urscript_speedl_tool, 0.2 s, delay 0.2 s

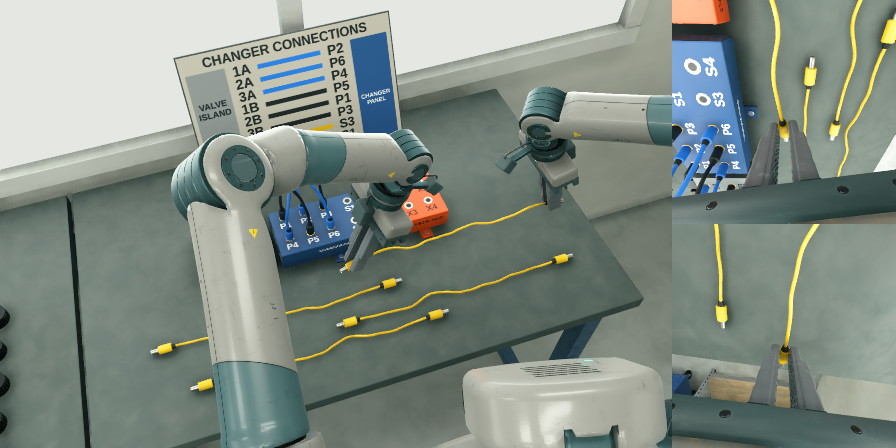R 386 989 801, 27 96 8, -30 0 95, 13. L -1 989 667, -32 94 -11, 45 5 -89, 14. Base. Camera 1053, -3 80 60, 100 4 0

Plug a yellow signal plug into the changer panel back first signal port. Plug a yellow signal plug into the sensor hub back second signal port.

speedl(in_tool([0.043, 0.091, -0.038, -0.01, 0.86, 0.03]), a=5) # right
rq_move(254) # right
speedl(in_tool([0.025, -0.044, -0.032, 0.31, 0.74, -0.85]), a=5) # left
rq_move(255) # left
set_base([0.000, 0.000, 0.00])
